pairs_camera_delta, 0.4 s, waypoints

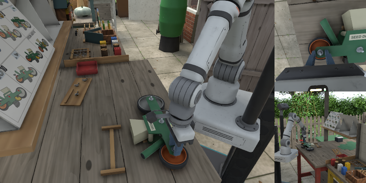R 125 185 602, 0 82 57, -22 -56 80, 32. Base. Camera 568, 0 -82 -57

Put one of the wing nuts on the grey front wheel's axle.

position x=-15 y=-36 z=-1 rotation rx=+0.4 ry=-0.2 rz=+0.2 | base forward=+0 left=+0 turn_left=+0.0
